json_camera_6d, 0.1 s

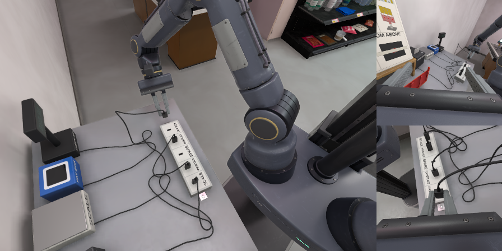R -85 -49 699, 25 93 26, -96 28 -9, 17. L 169 345 218, -79 -43 44, 58 -74 34, 110. Base. Camera 649, 5 -57 -82
{"right": {"position": [-0.085, -0.049, 0.699], "rotation": [0.157, 0.223, -0.962, -0.956, 0.277, -0.092], "gripper": 0.017}, "left": {"position": [0.169, 0.345, 0.218], "rotation": [-0.178, -0.524, -0.833, 0.584, -0.738, 0.339], "gripper": 0.110}, "base": [0.000, 0.000, 0.000]}

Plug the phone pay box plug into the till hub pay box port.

{"right": {"position": [-0.081, -0.030, 0.714], "rotation": [0.239, 0.093, -0.966, -0.930, 0.307, -0.201], "gripper": 0.000}, "left": {"position": [0.169, 0.345, 0.218], "rotation": [-0.177, -0.524, -0.833, 0.584, -0.737, 0.340], "gripper": 0.110}, "base": [0.000, 0.000, 0.000]}
